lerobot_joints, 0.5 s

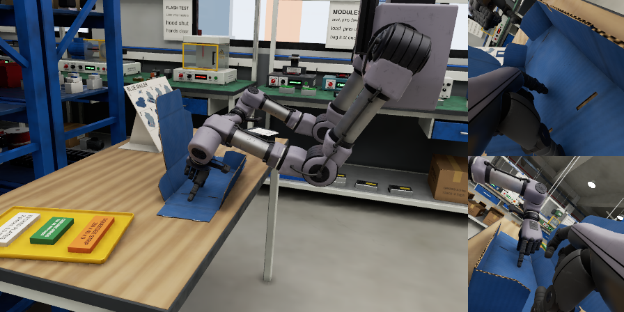R joints 18 12 97 80 -83 -62, 527 -124 106, 14 56 -82, 21 79 58, 29, tips 15 16 108, 24 76 110, 5 44 75, -11 40 66, -27 38 59. L joints 20 -9 89 29 -87 -86, 561 105 15, 33 -2 -94, -8 100 -4, 71, tips 15 13 123, 26 -104 125, 5 -43 75, -11 -40 66, -27 -37 59. Torso joints 444. Base. Camera 215 1202 498, 19 -93 -30, -98 -21 4
{"right_j1.pos": 18.0, "right_j2.pos": 12.3, "right_j3.pos": 96.6, "right_j4.pos": 79.8, "right_j5.pos": -83.4, "right_j6.pos": -61.6, "right_grip.pos": 30, "right_thumb_x.pos": 15.5, "right_thumb_y.pos": 16.3, "right_thumb_z.pos": 108.2, "right_index_x.pos": 23.6, "right_index_y.pos": 76.1, "right_index_z.pos": 109.7, "right_middle_x.pos": 5.0, "right_middle_y.pos": 43.7, "right_middle_z.pos": 74.6, "right_ring_x.pos": -11.3, "right_ring_y.pos": 39.9, "right_ring_z.pos": 66.3, "right_little_x.pos": -27.1, "right_little_y.pos": 37.7, "right_little_z.pos": 59.4, "left_j1.pos": 20.4, "left_j2.pos": -9.1, "left_j3.pos": 89.3, "left_j4.pos": 28.7, "left_j5.pos": -87.0, "left_j6.pos": -85.7, "left_grip.pos": 74, "left_thumb_x.pos": 15.0, "left_thumb_y.pos": 12.5, "left_thumb_z.pos": 122.8, "left_index_x.pos": 25.7, "left_index_y.pos": -103.6, "left_index_z.pos": 125.1, "left_middle_x.pos": 5.0, "left_middle_y.pos": -43.2, "left_middle_z.pos": 74.6, "left_ring_x.pos": -11.3, "left_ring_y.pos": -39.8, "left_ring_z.pos": 65.9, "left_little_x.pos": -27.0, "left_little_y.pos": -37.3, "left_little_z.pos": 59.5, "t1.pos": 444.3, "forward.pos": 0.0, "left.pos": 0.0, "turn_left.pos": 0.0}

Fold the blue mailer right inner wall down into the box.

{"right_j1.pos": 18.5, "right_j2.pos": 15.7, "right_j3.pos": 94.4, "right_j4.pos": 70.7, "right_j5.pos": -85.5, "right_j6.pos": -59.5, "right_grip.pos": 30, "right_thumb_x.pos": 15.5, "right_thumb_y.pos": 16.7, "right_thumb_z.pos": 108.2, "right_index_x.pos": 23.6, "right_index_y.pos": 76.2, "right_index_z.pos": 109.7, "right_middle_x.pos": 5.0, "right_middle_y.pos": 43.7, "right_middle_z.pos": 74.6, "right_ring_x.pos": -11.3, "right_ring_y.pos": 40.0, "right_ring_z.pos": 66.5, "right_little_x.pos": -27.1, "right_little_y.pos": 37.0, "right_little_z.pos": 59.5, "left_j1.pos": 19.8, "left_j2.pos": -9.3, "left_j3.pos": 88.2, "left_j4.pos": 27.6, "left_j5.pos": -86.1, "left_j6.pos": -86.5, "left_grip.pos": 59, "left_thumb_x.pos": 19.1, "left_thumb_y.pos": 4.9, "left_thumb_z.pos": 125.4, "left_index_x.pos": 25.0, "left_index_y.pos": -90.9, "left_index_z.pos": 128.1, "left_middle_x.pos": 5.0, "left_middle_y.pos": -43.2, "left_middle_z.pos": 74.7, "left_ring_x.pos": -11.5, "left_ring_y.pos": -39.8, "left_ring_z.pos": 65.9, "left_little_x.pos": -27.2, "left_little_y.pos": -37.3, "left_little_z.pos": 59.3, "t1.pos": 443.4, "forward.pos": 0.0, "left.pos": 0.0, "turn_left.pos": 0.0}
